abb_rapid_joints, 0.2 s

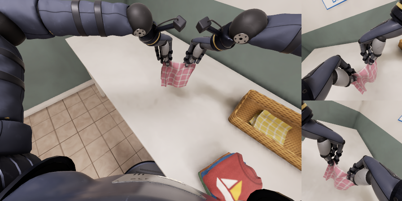R joints 110 45 -105 111 -100 50 -117, 545 -83 228, -7 27 -96, 97 26 0, 0, tips 17 42 125, 22 55 127, 5 50 127, -13 47 122, -28 49 109. L joints 106 31 -100 106 74 -55 74, 545 -3 228, -7 -27 -96, -97 26 -1, 0, tips 16 -37 125, 22 -51 126, 4 -51 126, -12 -43 120, -27 -49 109. Torso joints 654. Base. Head 8 56. Camera 121 11 554, 55 8 -83, 14 -99 0
T_ROB_R: MoveAbsJ [110.3,44.9,-105.0,110.5,-99.9,50.4,-117.2], vmax, fine, tool0;
T_ROB_R: g_MoveTo 0.0;
T_ROB_R: Set_thumb [17.4,42.0,125.0];
T_ROB_R: Set_index [21.7,55.3,126.9];
T_ROB_R: Set_middle [5.0,49.9,127.2];
T_ROB_R: Set_ring [-12.7,46.7,121.9];
T_ROB_R: Set_little [-27.7,48.9,109.3];
T_ROB_L: MoveAbsJ [106.2,31.4,-99.8,106.2,73.9,-55.0,74.0], vmax, fine, tool0;
T_ROB_L: g_MoveTo 0.0;
T_ROB_L: Set_thumb [15.7,-36.9,125.4];
T_ROB_L: Set_index [21.7,-51.2,125.9];
T_ROB_L: Set_middle [4.4,-50.6,125.8];
T_ROB_L: Set_ring [-11.9,-43.0,119.9];
T_ROB_L: Set_little [-27.0,-48.5,109.2];
Set_torso [654.3];
Set_base [0.0,0.0,0.0];
Set_head [8.1,55.9];

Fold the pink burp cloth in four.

T_ROB_R: MoveAbsJ [110.2,45.2,-105.1,110.6,-99.9,50.5,-117.5], vmax, fine, tool0;
T_ROB_R: Set_thumb [19.6,76.9,106.6];
T_ROB_R: Set_index [18.9,32.4,117.0];
T_ROB_R: Set_middle [5.0,37.2,120.2];
T_ROB_R: Set_ring [-12.6,46.6,121.9];
T_ROB_L: MoveAbsJ [106.2,31.3,-99.8,106.1,73.9,-55.1,73.9], vmax, fine, tool0;
T_ROB_L: g_MoveTo 0.2;
T_ROB_L: Set_thumb [19.6,-74.3,106.6];
T_ROB_L: Set_index [18.6,-29.7,116.1];
T_ROB_L: Set_middle [4.8,-41.0,120.8];
T_ROB_L: Set_ring [-12.1,-42.9,119.2];
Set_base [0.0,0.0,-5.1];
